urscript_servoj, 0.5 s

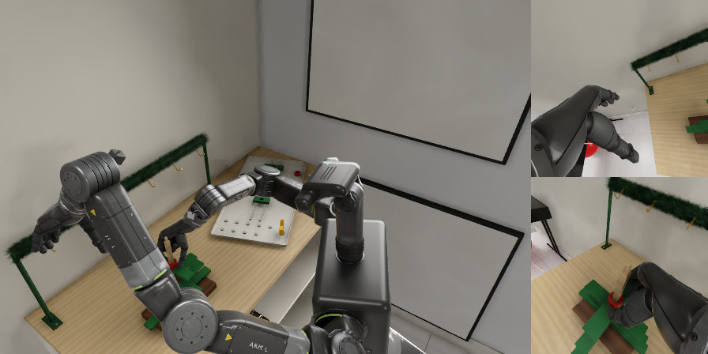R joints 93 33 -67 107 62 -79 81, 537 -26 192, 0 43 -90, 100 -3 -1, 23, tips 15 20 124, 15 73 126, 6 43 74, -10 40 66, -22 40 59. L joints 125 15 -47 43 52 -110 18, 594 203 478, 0 0 -100, -100 0 0, 96, tips 15 12 123, 21 -106 124, 4 -106 125, -13 -107 122, -28 -104 102. Torso joints 216. Base. Camera 90 654 1031, 18 -79 -58, -98 -21 -2
servoj([1.6148, 0.5732, -1.1724, 1.8619, 1.0907, -1.3739, 1.4212]) # right
rq_move(194) # right
set_thumb([0.015, 0.020, 0.124]) # right
set_index([0.015, 0.073, 0.126]) # right
set_middle([0.006, 0.043, 0.074]) # right
set_ring([-0.010, 0.040, 0.066]) # right
set_little([-0.022, 0.040, 0.059]) # right
servoj([2.1846, 0.2586, -0.8157, 0.7526, 0.9147, -1.9190, 0.3177]) # left
rq_move(0) # left
set_thumb([0.015, 0.012, 0.123]) # left
set_index([0.021, -0.106, 0.124]) # left
set_middle([0.004, -0.106, 0.125]) # left
set_ring([-0.013, -0.107, 0.122]) # left
set_little([-0.028, -0.104, 0.102]) # left
set_torso([0.216])
set_base([0.000, 0.000, 0.0000])

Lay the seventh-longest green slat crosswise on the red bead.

servoj([1.6486, 0.7861, -1.1166, 1.9758, 1.1693, -1.4343, 1.4453]) # right
rq_move(195) # right
set_thumb([0.016, 0.020, 0.124]) # right
set_index([0.015, 0.072, 0.126]) # right
set_little([-0.021, 0.039, 0.059]) # right
servoj([2.1863, 0.2581, -0.8156, 0.7514, 0.9146, -1.9193, 0.3173]) # left
set_base([0.000, 0.000, -0.0001])
